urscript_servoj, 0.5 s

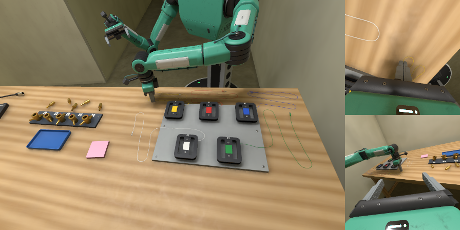R joints 25 25 9 114 -87 81 -27, 575 -230 186, 39 91 -16, 90 -41 -14, 110. L joints 88 28 -92 80 -92 86 -166, 680 143 12, 0 0 -100, -61 -79 0, 0. Torso joints 503. Camera 1005 723 586, -40 -55 -74, -71 70 -13
servoj([0.4417, 0.4399, 0.1615, 1.9867, -1.5229, 1.4077, -0.4693]) # right
rq_move(0) # right
servoj([1.5277, 0.4892, -1.6079, 1.3902, -1.6012, 1.5061, -2.8927]) # left
rq_move(255) # left
set_torso([0.503])

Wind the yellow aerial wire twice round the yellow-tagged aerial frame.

servoj([0.4421, 0.4401, 0.1619, 1.9873, -1.5225, 1.4079, -0.4683]) # right
servoj([1.5478, 0.4889, -1.5976, 1.3922, -1.5870, 1.5284, -2.8913]) # left
